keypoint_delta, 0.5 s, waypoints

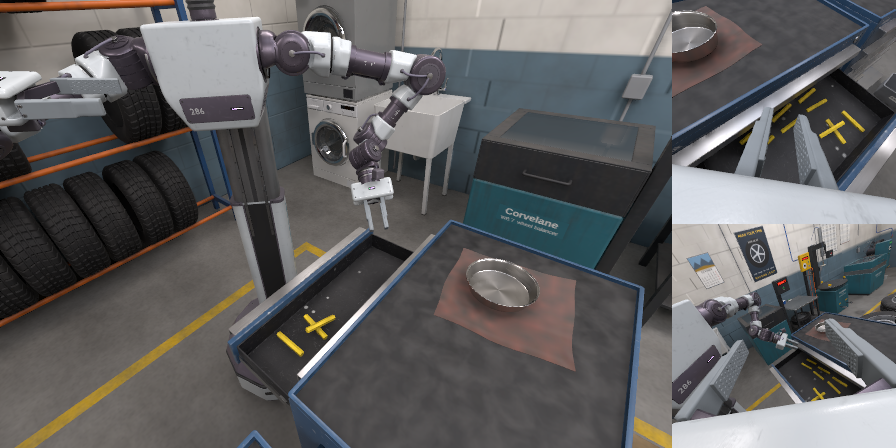R -359 98 499, 95 9 31, 30 6 -95, 104. L 93 495 666, 11 60 -79, -99 15 -3, 28. Camera 768, -3 58 82, 100 4 0

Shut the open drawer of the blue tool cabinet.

R500500500500500500500500500 L422544585495487492487498495
